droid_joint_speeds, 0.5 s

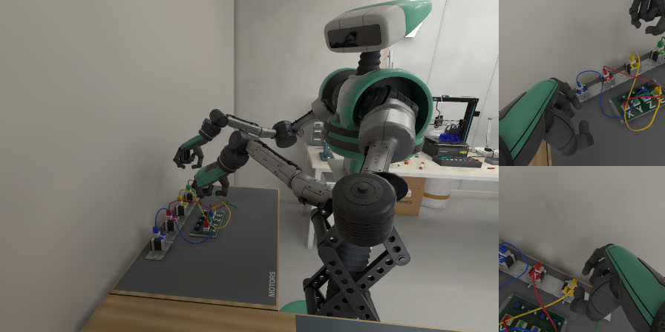R joints 46 21 -42 89 30 -74 46, 581 -48 193, -1 26 -97, 100 0 -1, 11, tips 17 28 106, 18 66 108, 7 43 74, -10 40 66, -21 39 60. L joints 33 61 -42 126 44 -66 60, 446 163 196, 0 -26 -97, -100 0 0, 11, tips 17 -28 106, 17 -65 108, 7 -43 74, -10 -40 66, -22 -39 59. Torso joints 382. Base. Camera 269 892 562, 9 -94 -34, -99 -10 2

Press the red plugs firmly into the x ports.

done
